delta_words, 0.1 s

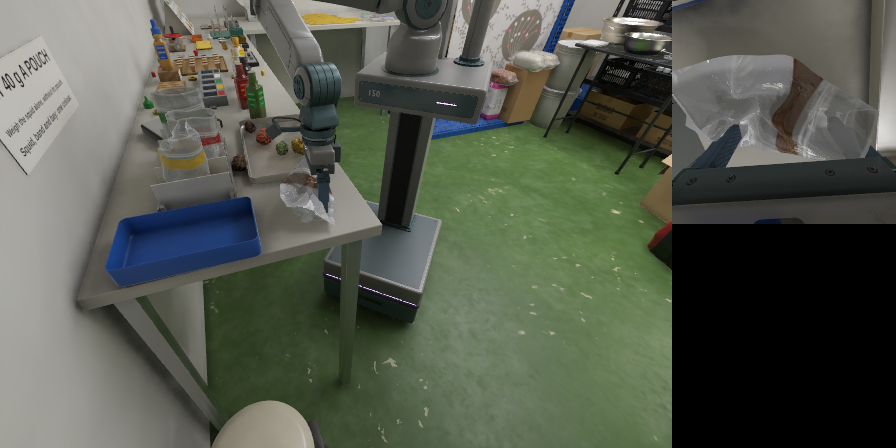R -38 398 556, -3 100 -9, -22 8 97, 108. Base. Camera 1236, 0 66 75, 100 0 0

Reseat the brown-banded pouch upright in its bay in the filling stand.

R down 3 tipnear 1 close 1 B500500500
